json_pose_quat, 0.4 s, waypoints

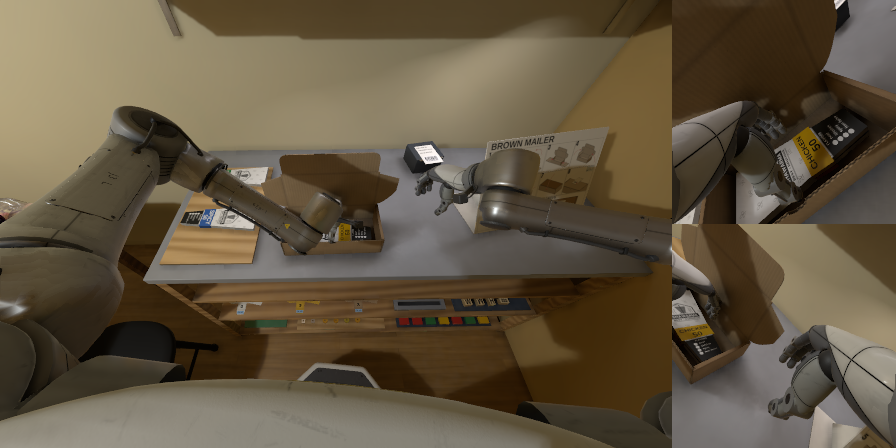R 600 -214 1004, 7 4 -100, 89 46 8, 60, tips 12 13 134, 25 89 135, 6 89 136, -12 89 131. L 578 52 878, 0 0 -100, -100 -1 0, 85, tips 10 0 134, 25 -102 135, 6 -102 135, -11 -102 131. Base. Head 5 53. Camera 131 5 1491, 60 5 -80, 9 -100 0
{"right": {"position": [0.600, -0.214, 1.004], "rotation": [0.021, 0.520, 0.853, 0.037], "gripper": 0.060, "thumb": [0.012, 0.013, 0.134], "index": [0.025, 0.089, 0.135], "middle": [0.006, 0.089, 0.136], "ring": [-0.012, 0.089, 0.131]}, "left": {"position": [0.578, 0.052, 0.878], "rotation": [0.003, -0.709, 0.705, 0.000], "gripper": 0.085, "thumb": [0.010, 0.000, 0.134], "index": [0.025, -0.102, 0.135], "middle": [0.006, -0.102, 0.135], "ring": [-0.011, -0.102, 0.131]}, "base": [0.000, 0.000, 0.000], "head": [0.089, 0.921]}

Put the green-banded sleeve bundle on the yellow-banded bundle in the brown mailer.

{"right": {"position": [0.599, -0.214, 1.005], "rotation": [0.022, 0.520, 0.853, 0.036], "ring": [-0.012, 0.090, 0.131]}, "left": {"position": [0.562, 0.089, 0.927], "rotation": [0.002, -0.709, 0.705, 0.001], "gripper": 0.091, "thumb": [0.010, 0.003, 0.134], "index": [0.025, -0.105, 0.135], "middle": [0.006, -0.105, 0.135], "ring": [-0.011, -0.105, 0.131]}, "head": [0.091, 0.920]}
